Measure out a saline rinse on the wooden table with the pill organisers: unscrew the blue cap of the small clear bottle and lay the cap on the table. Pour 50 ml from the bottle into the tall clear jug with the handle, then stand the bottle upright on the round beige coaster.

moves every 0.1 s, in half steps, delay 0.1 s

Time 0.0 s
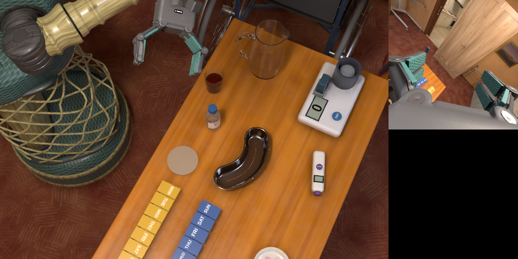C565 R482741398486531406407463502112e482810535

hold
R499494502
R499484502e500486500
R500472500e500472500
R498462499e500462500
R497452501e500454500
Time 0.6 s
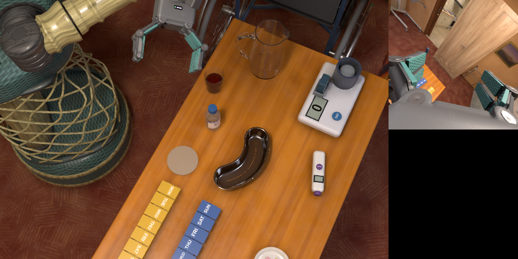C565 R482737398486531406407463502112e482807535

R499448502e499450497
R499456502e500458500
R500460500e500460500
R500462500e500462500
R499464502e500466500
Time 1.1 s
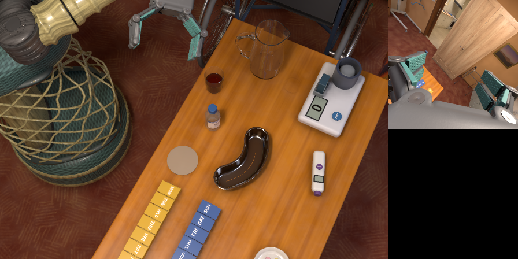C565 R482724398486531406407463502112e482795535

R499466502e500468500
R500466500e500466500
R498464499e500464500
R497464501e500464500
R499466502e500466500
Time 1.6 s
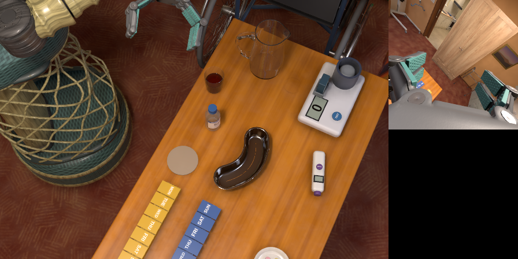C565 R482715398486531406407463502112e482785535

R500466500e500466500
R500466500e500466500
R500468500e500468500
R499474502e501474503
Re501486503
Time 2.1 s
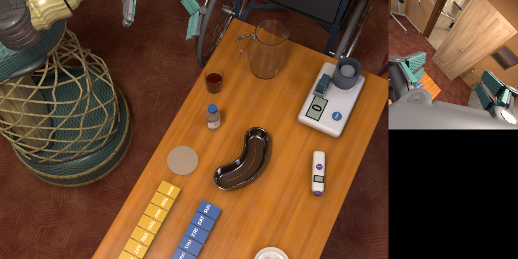C565 R482706398486531406407463502112e482776535

hold
R500500500
hold
hold
R506506492501502512500
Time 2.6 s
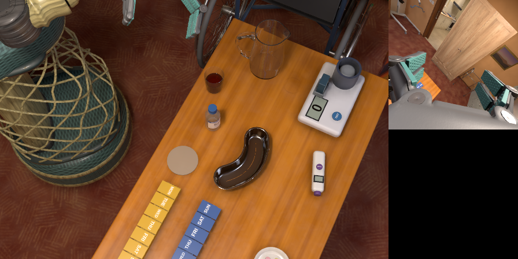C565 R482705398486531406407463502112e482774535

R515520478503502526500
R530538459508504545500
R540550442509506561500
R550558435508506572500e533550443
R554564432508502577500e531566448
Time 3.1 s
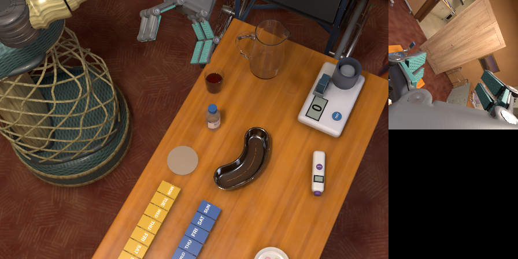C565 R489714388471527408428431502112e486779529

R557566434504496577500
R556566436501492578500
R563570441499486577500
R570574444497480573500
R576582450497472569500
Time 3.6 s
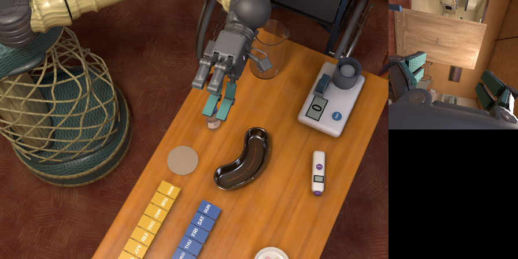C565 R506733370464503407494400499112e492797518

R580586456496464565500
R584588466498454556500
R585586478501450545500
R573574494504454530500
R559560505505460518500
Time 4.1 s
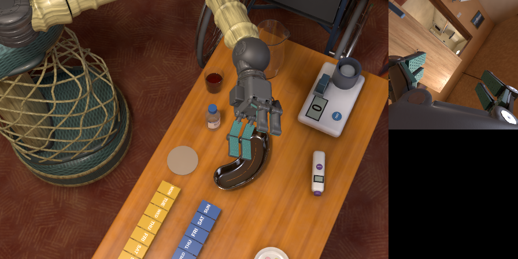C565 R529757360503490401545411510112e489801524

R554552507508462512500
R549546509510466507500
R544542514512468503500e468328498
R541540517513470501500e464326483
R538536518513470500500e462336467
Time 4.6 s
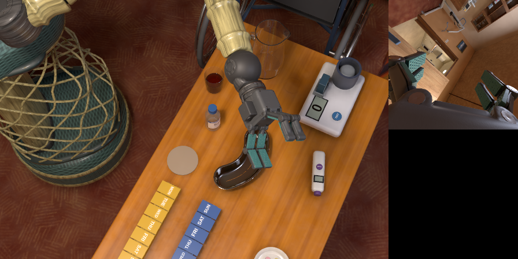C565 R543772362534498406549415519112e484769529

R539538520516470499500e461344451
R544544525521468499500e457344431
R546546528524466496500
R547548533525464494500
R550552539529462494500
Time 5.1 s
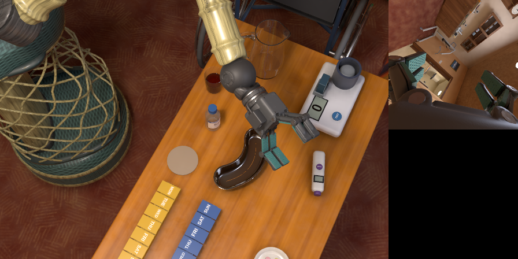C565 R554785368559511420542411519112e475732516

R553560547537460491500
R556562555543458489500e441390327
R551560557543460487500
R546556559544464490500
R543554560546466491500
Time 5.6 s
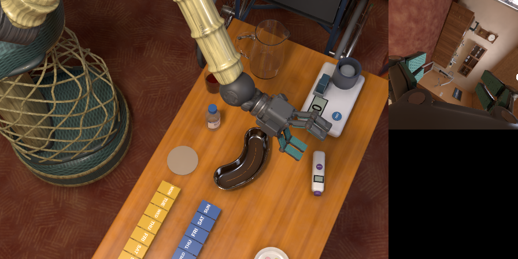C565 R568802381583526451531405501112e463705478

R537548559546468491500e449482315
R528548557545472492500e455502327
R528546559545474494500
R524544557544476496500
R516544556543478498500
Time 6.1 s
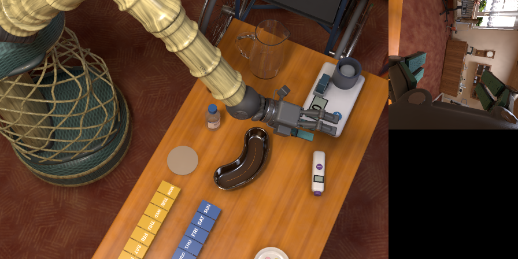C565 R578816397593533485528409470112e453703434

R513544557544480501500
R512542559543480502500e462580354
R505540555540482505500e464586369
R499538550537484506500e463588379
R496534551536484508500e464600384
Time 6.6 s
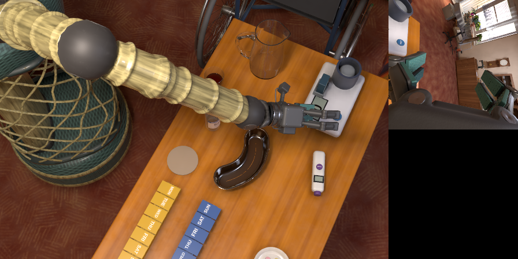C565 R581828411592536513537426444112e444720397

R496536551535486510500
R491534547532486513500
R484532543526486514500
R481530540524488515500
R480530544525488518500
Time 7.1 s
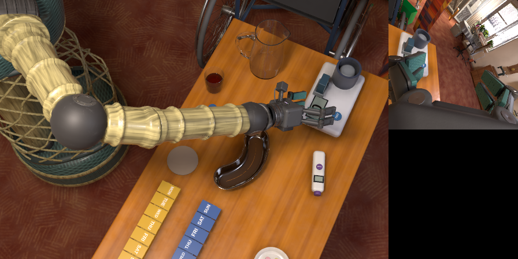C565 R579838423585539534551448432112e436747371

R469534547521486525500
R456538548516482532500
R433542550510476540500
R408548552500470548500
R390544552485462551500
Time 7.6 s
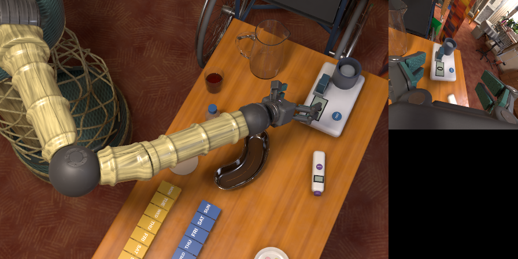C565 R568850435564556553573476436112e428778357

R375542546470458550500e506474507
R369536536459456545500
R369528525452454537500
R374524519447454528500e521416532
R382520511446456521500e521418536
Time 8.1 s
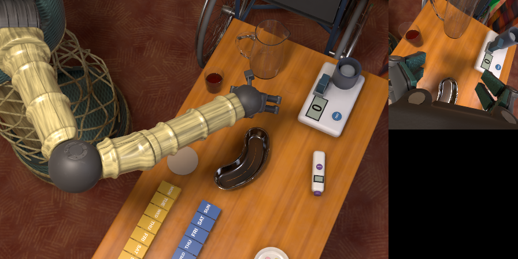C565 R536861441517589543596494474112e429767360

R391518507447460515500e519418540
R400516502449462509500e518420546
R419514498460468506500e517426548
R444510496471478504500e514440542
R470506493483488503500e509468524
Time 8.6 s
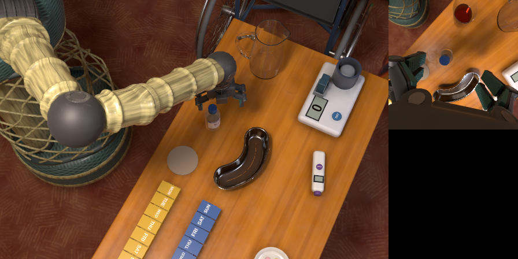C565 R510865442501600505600498510112e435741374

R489508490
hold
hold
R500500500500500500460
R493496510498500499460
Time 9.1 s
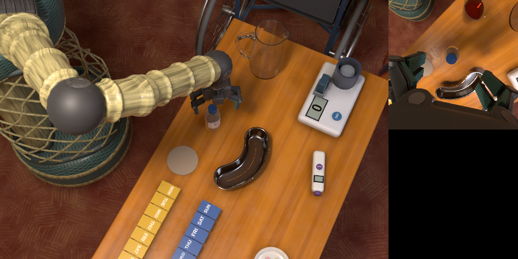C565 R508867440500600501599500513112e436737377

R490498513498500499460
R489506510498500499460
R488512508500500500460
R489516504500500500460
R495520497500500500480
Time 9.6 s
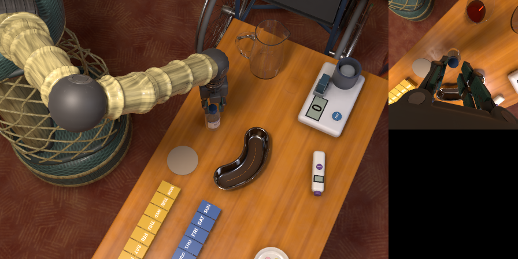C565 R506868442500600500599500513019e437735378

R499524493e504520491
R502526490
R500522496
R498514504
R497514507
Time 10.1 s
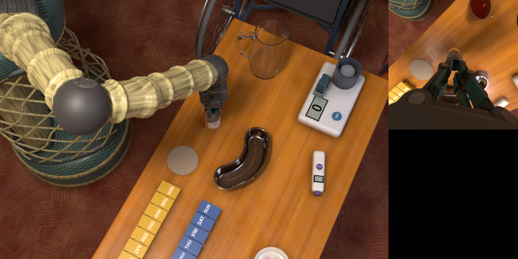C565 R506873441500600501599500513013e438739377

R497518507
R496520503
hold
hold
hold
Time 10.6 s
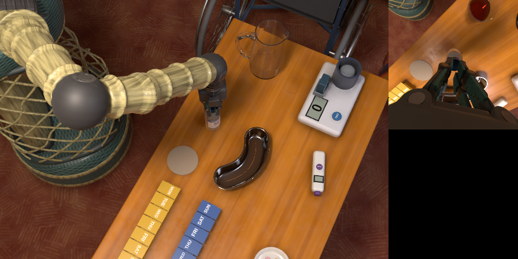C565 R506873442501600500599499513013e439739378

R498520504
R496522503
R497528496
R496536494e512518497
R495542496
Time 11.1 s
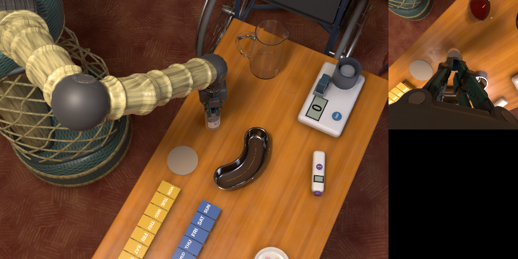C565 R506873441501600500599499513013e439739377

R495550496499496502500
R495554496498476504500
R495556497498452504500e521532499
R505506498500502500500
R504506495499522502500
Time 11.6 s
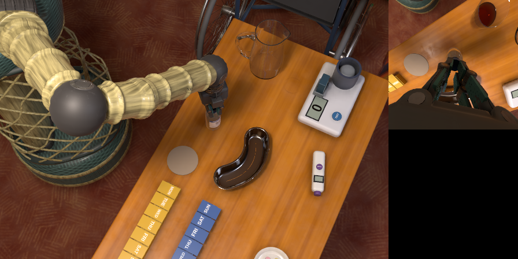C565 R506874441501600502595498530013e438742375

R503508499
hold
R496506503
hold
R497506501
